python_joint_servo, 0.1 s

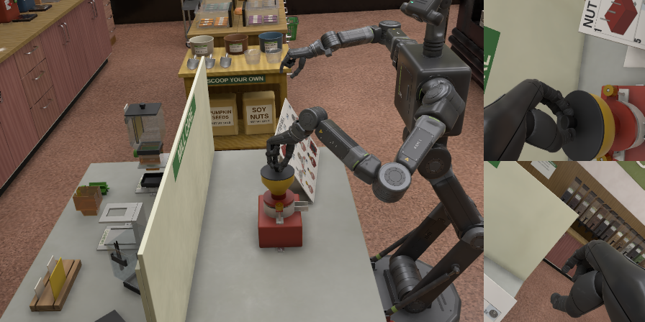R joints 98 94 -95 124 48 -36 48, 465 -385 362, 50 5 -86, 86 7 50, 22, tips 15 21 124, 15 73 125, 7 43 74, -10 40 66, -22 39 60. L joints 51 45 -38 107 51 -78 -10, 528 231 269, 27 26 -93, -70 71 -1, 15, tips 14 -29 125, 25 -59 125, 6 -58 125, -10 -43 56, -22 -42 51. Torso joints 384. Base. Camera 538 1673 1133, 6 -86 -50, -100 -3 -7
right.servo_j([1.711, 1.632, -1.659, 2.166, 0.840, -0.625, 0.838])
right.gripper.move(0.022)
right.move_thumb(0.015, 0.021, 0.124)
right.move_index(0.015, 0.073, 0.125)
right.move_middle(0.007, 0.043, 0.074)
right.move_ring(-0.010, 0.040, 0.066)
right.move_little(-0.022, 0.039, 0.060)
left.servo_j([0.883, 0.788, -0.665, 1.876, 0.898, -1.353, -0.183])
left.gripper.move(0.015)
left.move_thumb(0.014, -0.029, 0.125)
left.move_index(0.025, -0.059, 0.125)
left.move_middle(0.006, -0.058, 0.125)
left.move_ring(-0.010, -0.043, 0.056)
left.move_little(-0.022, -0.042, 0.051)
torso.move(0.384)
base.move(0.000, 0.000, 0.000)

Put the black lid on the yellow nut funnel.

right.servo_j([1.712, 1.628, -1.659, 2.164, 0.840, -0.628, 0.839])
right.move_middle(0.006, 0.043, 0.075)
right.move_ring(-0.010, 0.040, 0.065)
right.move_little(-0.021, 0.039, 0.060)
left.servo_j([0.858, 0.789, -0.676, 1.865, 0.888, -1.333, -0.190])
left.gripper.move(0.000)
left.move_thumb(0.018, -0.051, 0.118)
left.move_index(0.021, -0.046, 0.121)
left.move_middle(0.006, -0.051, 0.122)
left.move_little(-0.021, -0.042, 0.051)
